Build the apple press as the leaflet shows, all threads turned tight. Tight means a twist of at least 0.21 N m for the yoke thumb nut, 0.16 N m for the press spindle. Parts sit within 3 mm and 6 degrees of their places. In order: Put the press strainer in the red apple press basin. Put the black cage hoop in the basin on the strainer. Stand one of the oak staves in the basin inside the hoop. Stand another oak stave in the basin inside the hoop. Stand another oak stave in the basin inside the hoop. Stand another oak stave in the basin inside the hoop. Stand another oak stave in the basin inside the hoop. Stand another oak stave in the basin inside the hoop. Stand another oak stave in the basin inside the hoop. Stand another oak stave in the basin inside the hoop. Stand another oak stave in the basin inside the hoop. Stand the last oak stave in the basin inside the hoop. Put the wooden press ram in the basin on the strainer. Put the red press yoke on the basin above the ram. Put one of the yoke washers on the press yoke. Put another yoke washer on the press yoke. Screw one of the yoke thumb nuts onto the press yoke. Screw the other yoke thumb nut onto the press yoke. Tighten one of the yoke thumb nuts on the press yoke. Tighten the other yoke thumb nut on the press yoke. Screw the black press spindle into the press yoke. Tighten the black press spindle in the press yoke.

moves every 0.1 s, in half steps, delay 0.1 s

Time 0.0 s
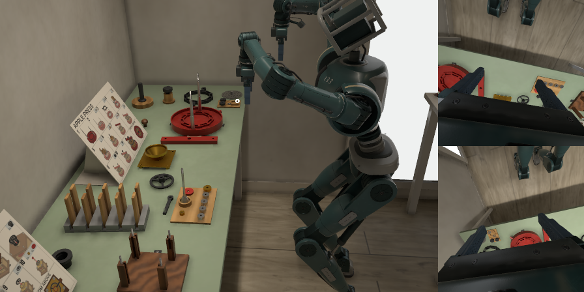C530 R565655714500600501488501401110e626617756 L525666631500600500487500401110e544623559

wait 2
R499500502498502500500
R498500509498504500500
R497502513497506503500e510510506
R494502518493508504500e514512507
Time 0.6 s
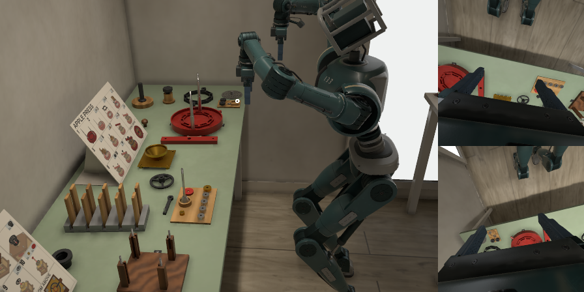C530 R565655715500600500486500401110e626617756 L525666631500600500487500401110e544623559

R493502524491510504500e516516508
R492504529491512504500e517520510
R491508533489514505500e517526512
R488510536487514505500e520530514
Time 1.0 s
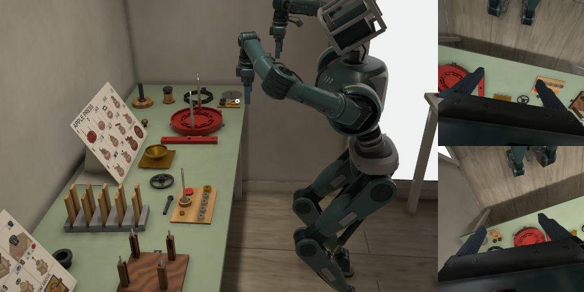C530 R563656722496600492477491403110e631622759 L525666631500600500487500401110e544623559

R487514540485516506500e520534514
R487518542483516506500e518540516
R486522543483516506500e516544517
R484530543482516504500e514548517
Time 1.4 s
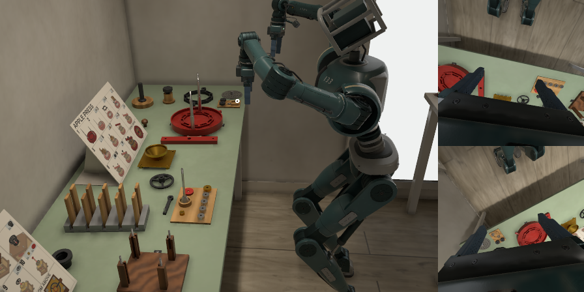C530 R561659729490598482468479408110e634628761 L525666631500600500487500401110e544623559

R481536542481516505500e510552516
R479540540481516505500e506554515
R475546535480514503500e497558515
R472554529480512501500e489556513
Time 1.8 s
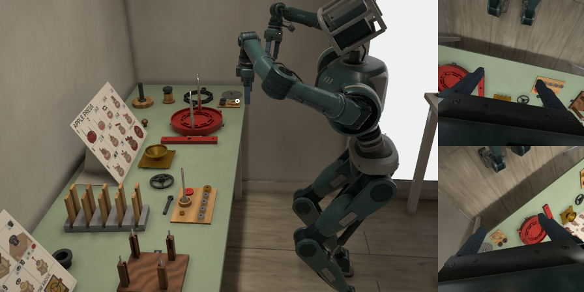C530 R557667738484594469458465416110e636640765 L525666631500600500487500401110e544623559

R468560522482508500500e484558512
R464562515484506500500e476558512
R460564505483504498500e469554507
R456568496485502497500e462550505
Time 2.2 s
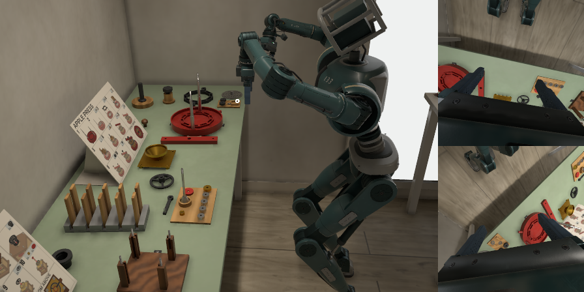C530 R550679743482588457453453425110e632652767 L525666631500600500487500401110e544623559

R452570489489500496500e455546502 Le500500500
R450566481493498496500e449538502
R447564476497494495500e440534498
R450564471499492494500e437528495
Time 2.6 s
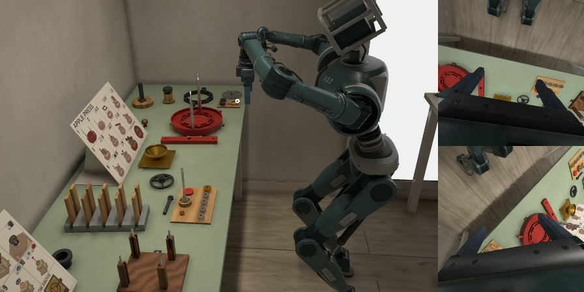C530 R538696740485585449452449428110e619664768 L525666631500600500487500401110e544623559

R451558468502492493500e438516492
R453554468507490494500e438506490
R453548468511490495500e438496488
R456544471513490495500e439492486
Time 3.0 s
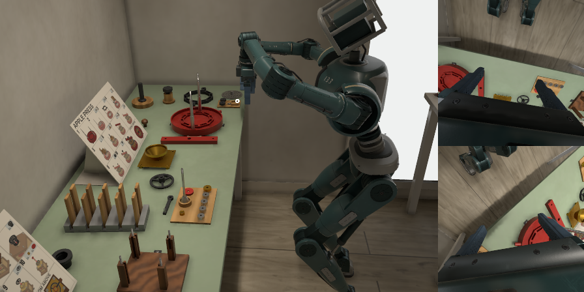C530 R529706734492587450455453424110e609666766 L525666631500600500487500401110e544623559

R460536479516490496500e440490483
R463532484520488497500e444484482
R463526490522488499500e448476482
R465520498522490499500e450470481
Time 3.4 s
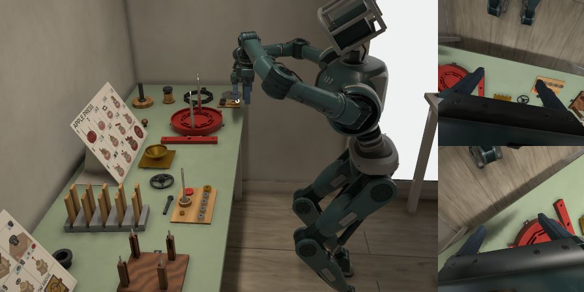C530 R520714729499592461461464415110e596664763 L525666631500600500487500401110e544622559

R470514503522492499500e457470482
R471508509523494501500e463470482 Le500500500
R472504513523494501500e464468480
R476500518523494501500e469468481
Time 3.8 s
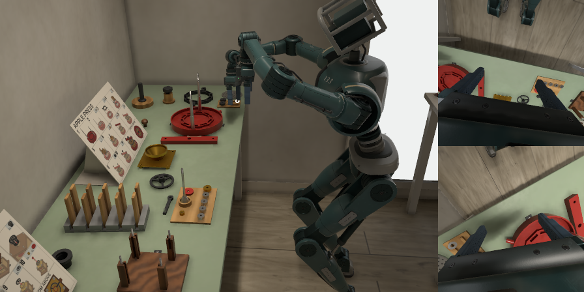C530 R513717730501597477466479409110e586657759 L525666631500600500487500401110e544622559

R478496520521494501500e480470484
R482494519519496502500e482474486
R484492518517498502500e485476487
R486492518515498503500e487478489
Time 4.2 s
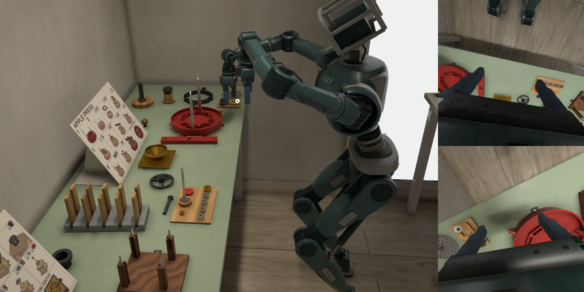C530 R509716734501600492469492405110e581651755 L525666631500600500487500401110e544622559

R489492515511498502500e489482490
R493494512508498500500
R494496508506498501500
hold
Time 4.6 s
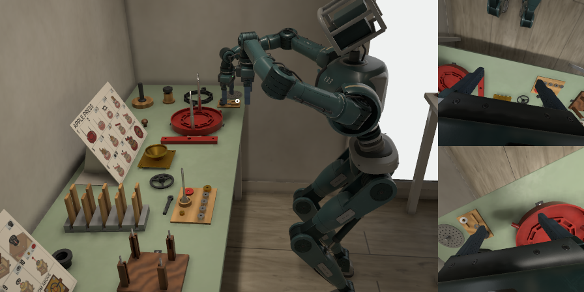C530 R507715737500600500471500404110e578647753 L525666631500600500487500401110e544623559

hold
hold
B504498496
B514494485
B527487470
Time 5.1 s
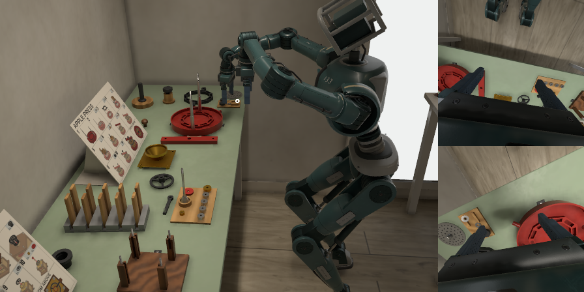C530 R507714740500600500470500405110e578647755 L523666634500600501486501401110e540623561

B539481456
B548476447
B552474441
R500500500 B553473440
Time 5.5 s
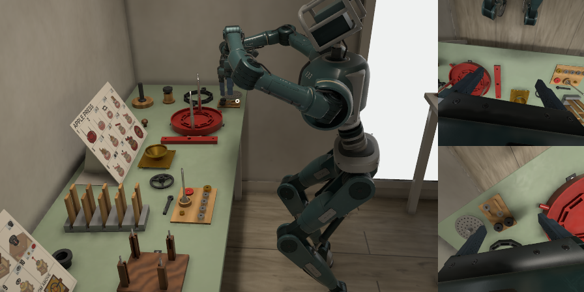C530 R506715765500600500458500409110e579647768 L509666658500600500473500404110e521623579

B550474443
B544478451
B534483461
B522489475
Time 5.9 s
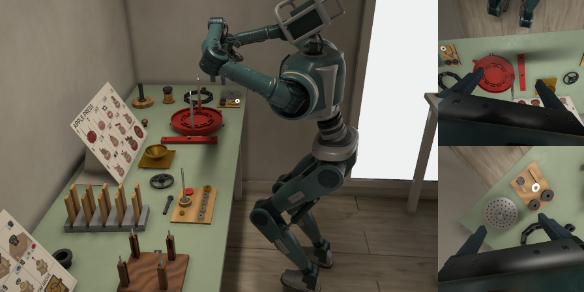C530 R511715799500600500443500418110e584647791 L495667693501600500457500410110e490623618

B509496489
hold
hold
hold
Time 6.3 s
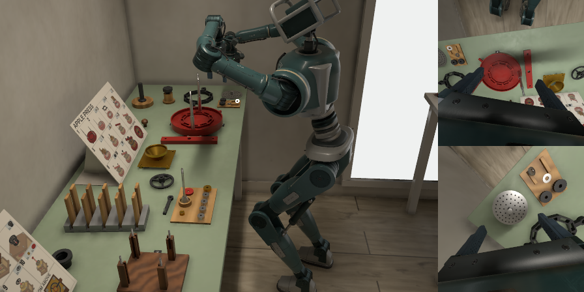C530 R512714802500600500441500419110e585647794 L494666696500600500455500411110e488623622

hold
hold
hold
R499524503500500500460
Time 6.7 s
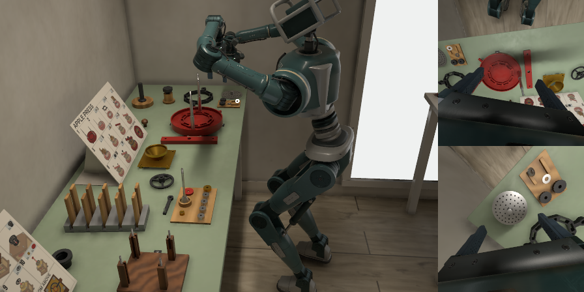C530 R512715802500600500441500419110e585647793 L494666696500600500455500411110e488623622

R498548504500502500460
R499554503500502500460
R500544500500500500460
R500526500500500500460
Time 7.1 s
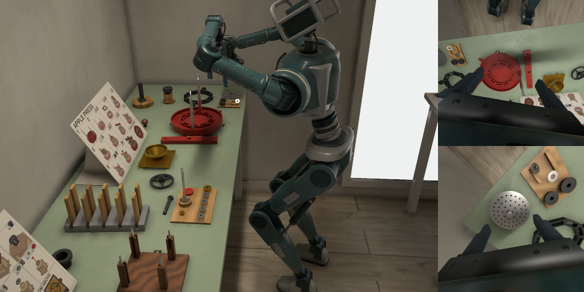C530 R512723803500600500440500420086e584650794 L494666697500600500455500411110e488623622

R498508501501500502462
hold
hold
hold
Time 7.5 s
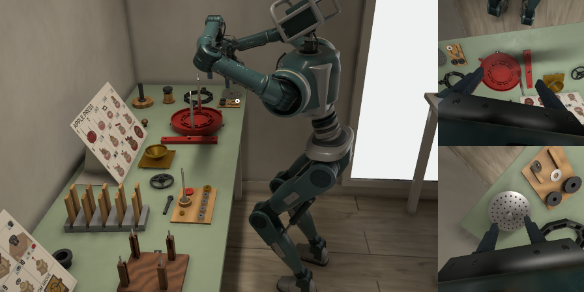C530 R512725803500600501441500420050e583652794 L494666696500600500455500411110e488623622

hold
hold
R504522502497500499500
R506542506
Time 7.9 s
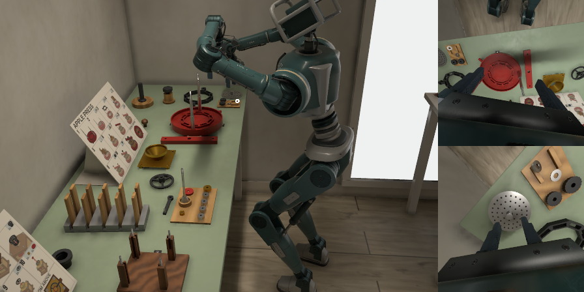C530 R512726803500600500441500420044e584652794 L494666696500600500455500411110e488623622

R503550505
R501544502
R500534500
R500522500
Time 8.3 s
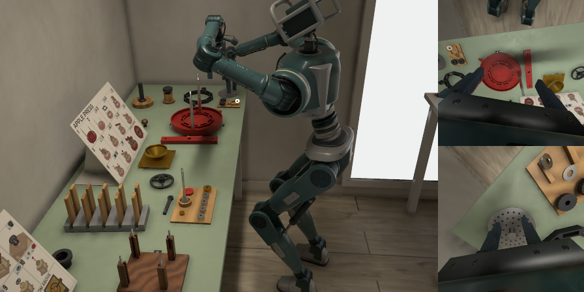C530 R513736804500600499440500420044e582657793 L494666696500600500455500411110e488623622

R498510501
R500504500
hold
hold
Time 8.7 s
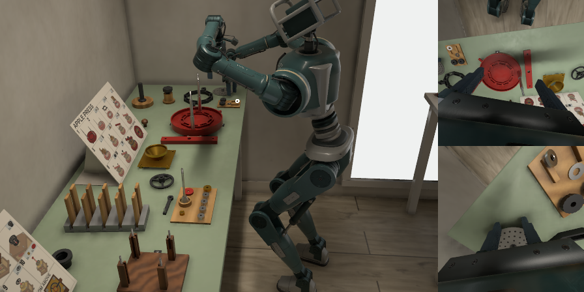C530 R512738804500600499441500420044e582657793 L494666696500600500455500411110e488623622

R500474500
R500452500
R500444500
R500454500e507476500
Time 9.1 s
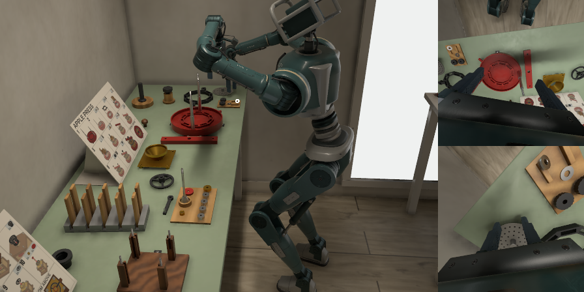C530 R512731804500600499441499420044e583655794 L494666696500600500455500411110e488623622

R500474500e502482499
R500492500
hold
R500500500
hold
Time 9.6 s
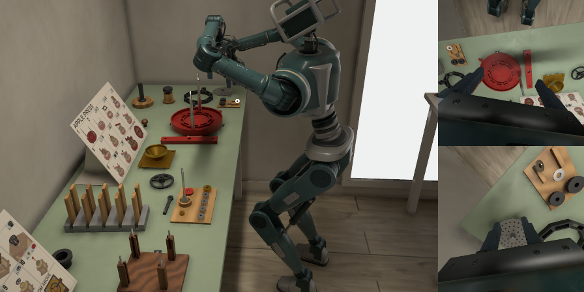C530 R512726804500600499441499420044e584652794 L494666697500600500455500411110e488623622

hold
R484500515
R467500533
R454500544
R452500547
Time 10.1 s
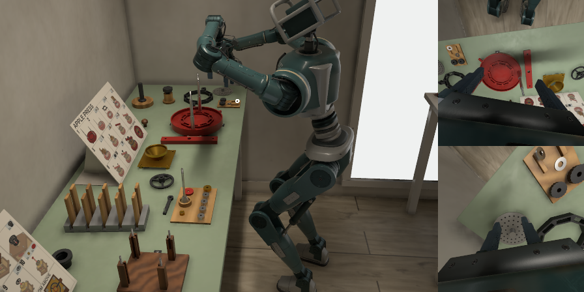C530 R507726810500600499440499420044e577654791 L494666697500600500455500411110e488623622

R458500541499500503500
R469498529
R485498517
R494500506
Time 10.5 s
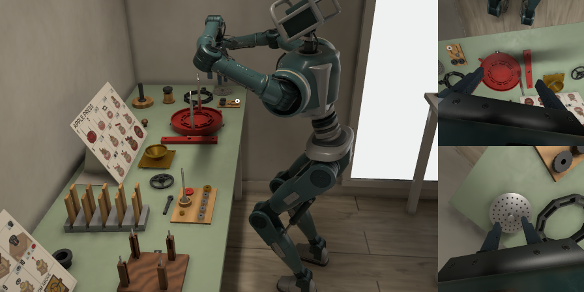C530 R500726816499600498440498420044e568657787 L494666697500600500455500411110e488623622

hold
hold
hold
R500520500502500499500
R499540503
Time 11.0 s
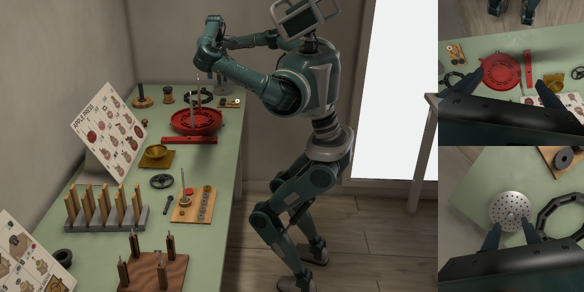C530 R500727817499600499440499420044e567657787 L494666696500600500455500411110e488623622

R498546501
R500540500
R500530500
R500522500
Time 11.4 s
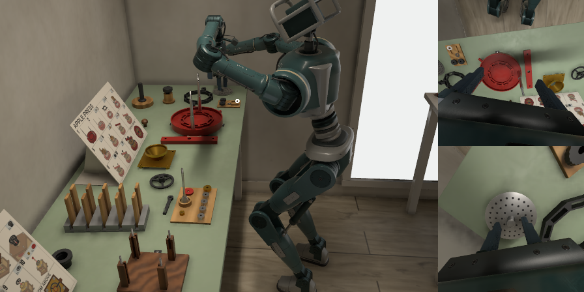C530 R500736817500600499440499420044e565662785 L494666696500600500455500411110e488623622

hold
hold
hold
hold
R500500500500500500460
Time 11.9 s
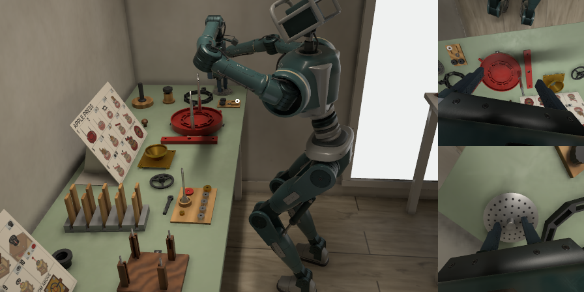C530 R500738817500600499440499420044e565663785 L494666696500600500455500411110e488623622

R500500500500500500460
R500500500500500500460
hold
hold
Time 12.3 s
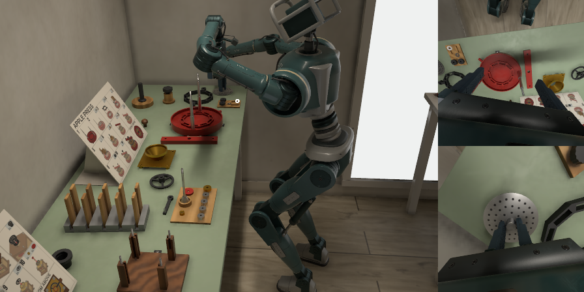C530 R500738817500600499440499420019e565663785 L494666696500600500455500411110e488623622

hold
R500496500 L498500497
R501470497500498500500 L494494480
R505438492 L488488460
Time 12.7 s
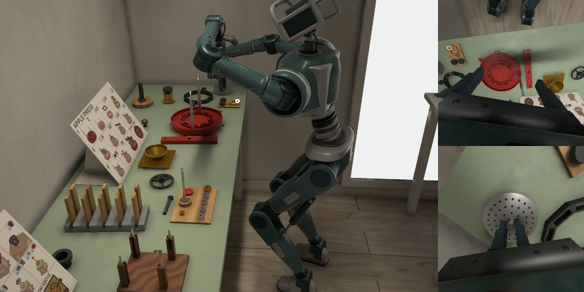C530 R500736817500600499441499419018e565662785 L494666695500600500455500411110e488623620

R518416469500496500500 L483482440
R533414443500492500500 L479482430
R545424421500490500500e573438529 L478482433
R552440407499490498500 L481482441
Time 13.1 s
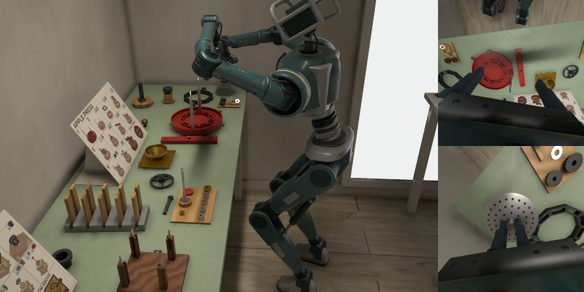C530 R504720808499600500444500417018e574653790 L490663683500600500455501411110e487624611

R557456397499490498500 L485486450
R558464394499488498500 L489490464e508498469
R556470390499488498500 L494494483498500501500
R553474387499488498500 L498498494
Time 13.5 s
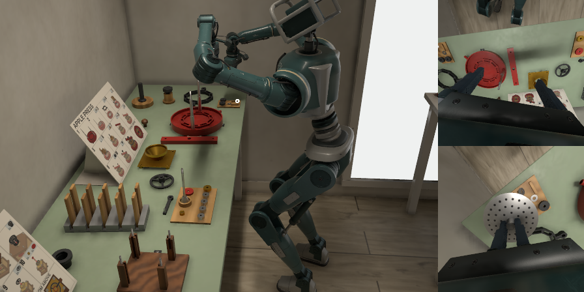C530 R516711786499600500451500413018e588645794 L487660674500600500455500411110e489625601

R542474385499488498500
R526472381499486498500e486476493
R500468381499486498500e452468481
R475468383499486498500e429466472
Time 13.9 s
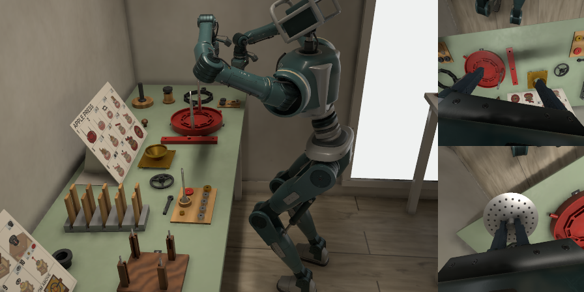C530 R523705762500600500460500408018e591641794 L487660674500600500455500411110e489624601

R448468393500486500500e409470459
R428468406500486500500e404472450
R410470420498486501500e399480439
R398474430498486501500e402488432
